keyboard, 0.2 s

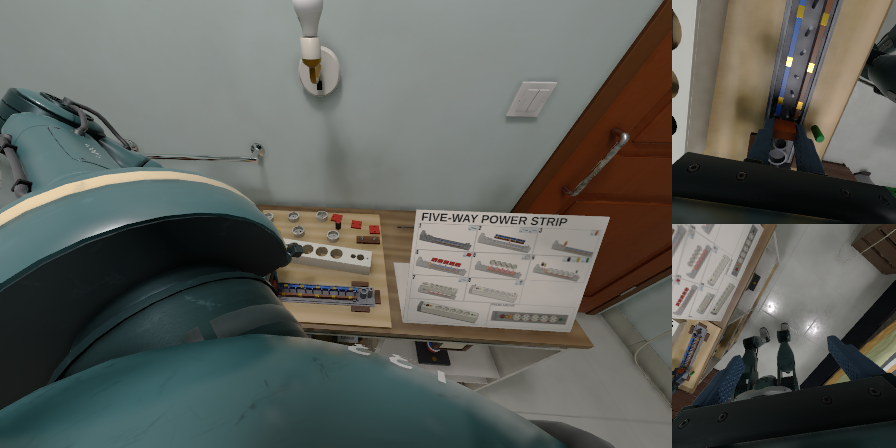R 381 164 4, 0 100 0, 68 0 -73, 110. L -176 552 322, 0 100 0, -6 0 -100, 27. Base. Head 47 45. Camera 601, 0 70 71, 100 0 0

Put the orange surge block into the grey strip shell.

L> f5 x26
